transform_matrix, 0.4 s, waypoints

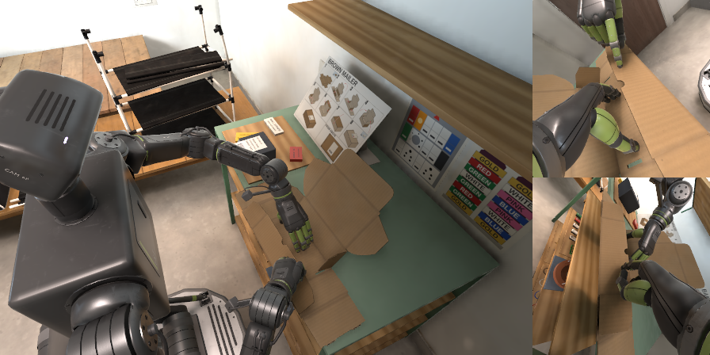R 394 -127 827, 41 -7 -91, 41 90 12, 0, tips 33 78 95, 28 113 121, 6 40 64, -10 38 59, -22 38 54. L 466 29 795, 12 0 -99, -4 100 -1, 96, tips 17 9 123, 21 -105 124, 4 -108 125, -13 -107 122, -28 -104 102. Base. Camera 206 -403 1611, 26 62 -74, 92 -39 -1
right matrix: -0.815 0.409 0.410 0.394 0.421 0.905 -0.066 -0.127 -0.398 0.118 -0.910 0.827; gripper: 0.000; thumb: 0.033 0.078 0.095; index: 0.028 0.113 0.121; middle: 0.006 0.040 0.064; ring: -0.010 0.038 0.059; little: -0.022 0.038 0.054
left matrix: -0.992 -0.041 0.118 0.466 -0.042 0.999 -0.002 0.029 -0.118 -0.007 -0.993 0.795; gripper: 0.096; thumb: 0.017 0.009 0.123; index: 0.021 -0.105 0.124; middle: 0.004 -0.108 0.125; ring: -0.013 -0.107 0.122; little: -0.028 -0.104 0.102
base: 0.000 0.000 0.000

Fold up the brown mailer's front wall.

right matrix: -0.844 0.390 0.368 0.407 0.380 0.919 -0.103 -0.128 -0.379 0.053 -0.924 0.820; index: 0.027 0.113 0.121
left matrix: -0.994 -0.030 0.103 0.462 -0.028 0.999 0.021 0.031 -0.104 0.018 -0.994 0.787; thumb: 0.016 0.008 0.123; middle: 0.009 -0.103 0.126; ring: -0.012 -0.107 0.121; little: -0.028 -0.105 0.102
